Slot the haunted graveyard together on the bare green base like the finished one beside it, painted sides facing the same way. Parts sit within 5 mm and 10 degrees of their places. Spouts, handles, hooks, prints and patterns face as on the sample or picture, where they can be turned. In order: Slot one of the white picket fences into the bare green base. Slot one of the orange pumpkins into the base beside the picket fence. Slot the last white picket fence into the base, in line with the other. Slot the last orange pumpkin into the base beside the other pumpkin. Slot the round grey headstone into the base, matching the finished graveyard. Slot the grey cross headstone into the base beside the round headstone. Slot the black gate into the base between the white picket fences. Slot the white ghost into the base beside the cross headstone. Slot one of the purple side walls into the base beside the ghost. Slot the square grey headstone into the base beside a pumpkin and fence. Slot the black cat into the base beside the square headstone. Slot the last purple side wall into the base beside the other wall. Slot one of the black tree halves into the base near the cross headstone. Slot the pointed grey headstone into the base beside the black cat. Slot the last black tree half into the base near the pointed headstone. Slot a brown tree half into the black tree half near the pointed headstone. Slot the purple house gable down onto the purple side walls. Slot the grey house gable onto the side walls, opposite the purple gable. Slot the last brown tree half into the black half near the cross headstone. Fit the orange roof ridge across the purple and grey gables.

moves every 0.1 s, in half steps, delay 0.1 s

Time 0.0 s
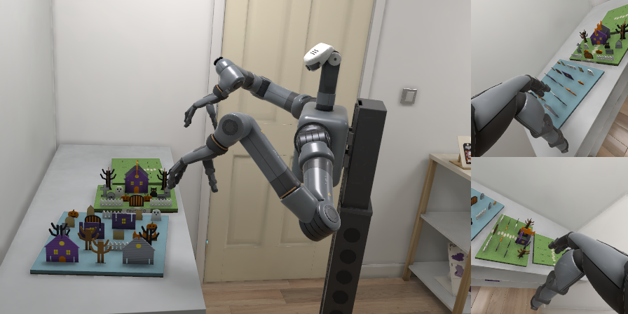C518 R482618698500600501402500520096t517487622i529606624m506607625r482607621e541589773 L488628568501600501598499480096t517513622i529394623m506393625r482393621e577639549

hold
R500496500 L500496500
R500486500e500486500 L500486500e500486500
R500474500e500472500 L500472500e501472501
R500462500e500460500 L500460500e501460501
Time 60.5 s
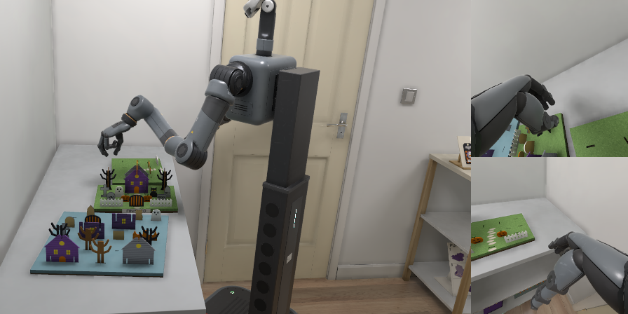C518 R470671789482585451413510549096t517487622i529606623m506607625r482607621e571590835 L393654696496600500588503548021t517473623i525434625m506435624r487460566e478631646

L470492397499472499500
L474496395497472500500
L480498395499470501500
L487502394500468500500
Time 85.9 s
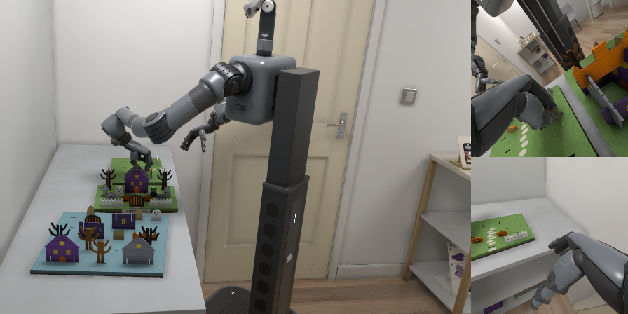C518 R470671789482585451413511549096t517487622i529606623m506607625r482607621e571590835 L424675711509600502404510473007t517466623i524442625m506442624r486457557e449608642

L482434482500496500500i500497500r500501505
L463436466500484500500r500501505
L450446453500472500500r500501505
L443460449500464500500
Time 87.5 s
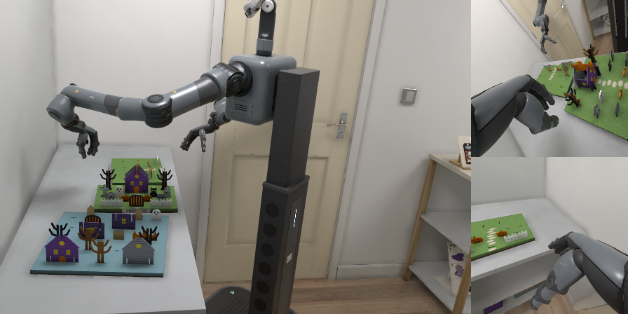C518 R470671789482585451413511549096t517487622i529606623m506607625r482607621e571590835 L380647666503600506463506407021t517473623i525434625m506435625r487460567e451589624

L513510391499470501500
L532514397499472501500
L545520401499474499500
L552522405499478499500
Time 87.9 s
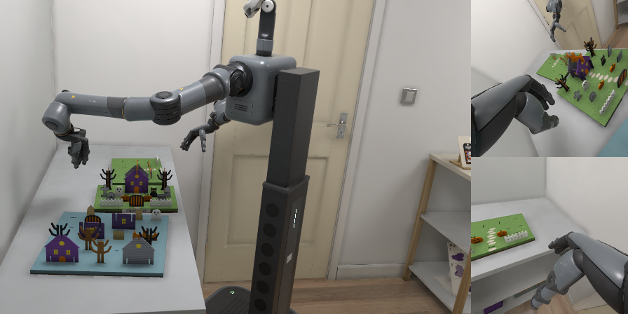C518 R470671789483585451413511549096t517487622i529606623m506607625r482607621e571590835 L382649642501600505486505401021t517473623i525434625m506435625r487460567e460584614

L554524407500480500500
L554526407499484501500
L554530407499486499500e544490476
L552536408499488499500e534496483
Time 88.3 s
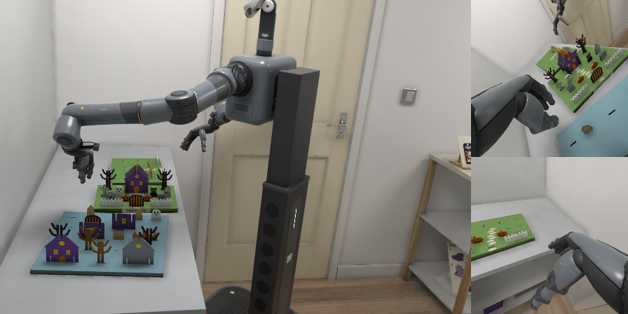C518 R470671789482585451413510549096t517487622i529606623m506607625r482607621e571590835 L393654622500600505501505400021t517473623i525434625m506435625r487460567e473581606

L549542414499490499500
L540552429
L530556448500498500500
L517548472
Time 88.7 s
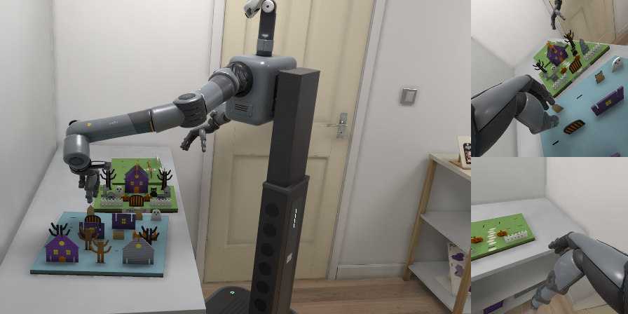C518 R470671789482585451413510549096t517487622i529606623m506607625r482607621e571590835 L404663603500600504508504400021t517473623i525434625m506435625r487460567e478583604

L506534489
L501516499
hold
hold
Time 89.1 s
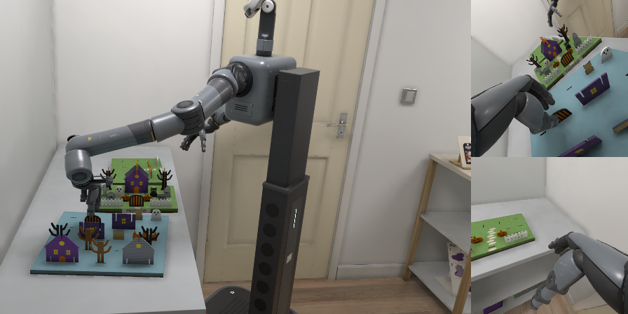C518 R470671789482585451413510549096t517487622i529606623m506607625r482607621e571590835 L406671600500600505509505400021t517473623i525434625m506435625r487460567e477588606

L500500500
Lt500498500i500503500m500503500
L500510500t500496500i500505500m500505500
L500520500t500496500i500505500m500506500
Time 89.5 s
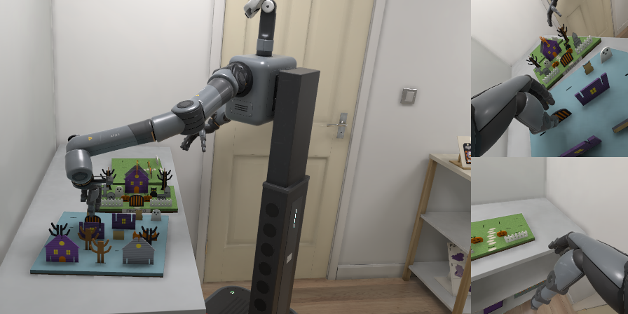C518 R470671789482585451413510549096t517487622i529606623m506607625r482607621e571590835 L406671600500600504509504400021t517472623i525434625m506435625r487460567e477588606

L500524500t500496500i499505500m500506500
L500522500t500496500i499505500m500506500
L500518500499500499500i499506500m500506500
L500512500t500496501i499506500m500506500
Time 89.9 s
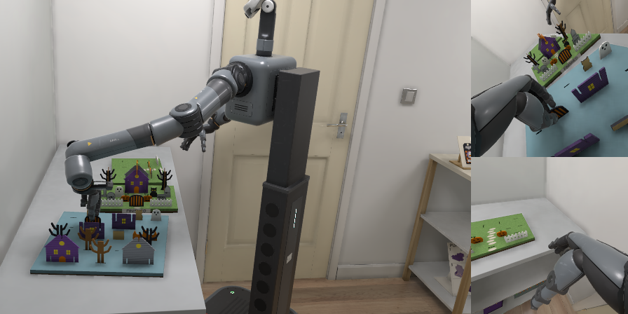C518 R470671789482585451413510549096t517487622i529606623m506607625r482607621e571590835 L406675600500600504509504400009t517467623i525441625m506443625r487460567e476591607

Lt500496500i499506499
Lt500495500
Lt501494498i500503499m500504498
Lt502483494i499508497m500509495r500500498
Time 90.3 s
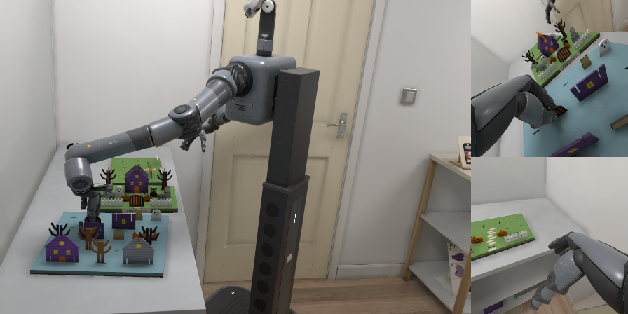C518 R470671789482585451413510549096t517487622i529606623m506607625r482607621e571590835 L406677600500600504509504400001t517464624i524447625m506448626r487460567e475592608

Lt503474488i499513494m500514492r500500497
Lt504472487i499514493m500515491
Lt504472487i499515493m500515491r500500497
Lr500500497
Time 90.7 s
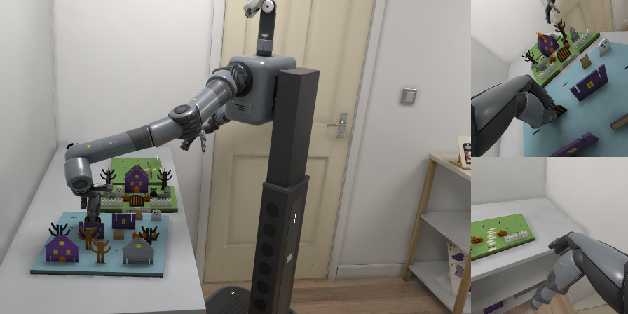C518 R470671789482585451413510549096t517487622i529606623m506607625r482607621e571590835 L406677600500600504509504400000t516462623i524448624m506449625r487460564e475592608

Lr500500497
Lr500500497
hold
L500500497r500499497
